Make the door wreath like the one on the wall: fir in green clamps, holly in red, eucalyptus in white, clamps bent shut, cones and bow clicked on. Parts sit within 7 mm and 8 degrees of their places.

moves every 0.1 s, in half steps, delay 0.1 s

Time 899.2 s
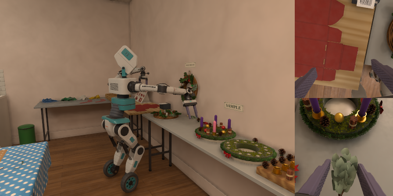C508 R605605674515587453404502473063e533535665 L485553865500600500564500423128e412504874

R421502608502552500500e533496550
R421500608502552500500e532498552
R419502608502552500500e529500550
R419502610504552500500e528502552
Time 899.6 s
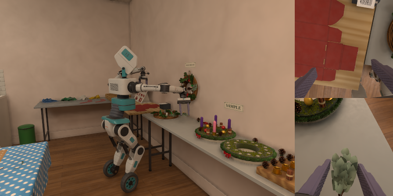C508 R588604697498588452401503510063e539535674 L485553865500600500564500423128e412504874

R419504612504552500500e523504551
R421502612504552500500e522504553
R421502612504554500500e519504551
R422502614506554500500
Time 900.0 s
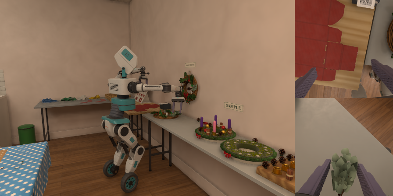C508 R573604717483589457409504542063e544535685 L485553865500600500564500423128e412504874

R422502616506552500500
R424502615506554502500
R430502617506554502500
R436502621506554500500
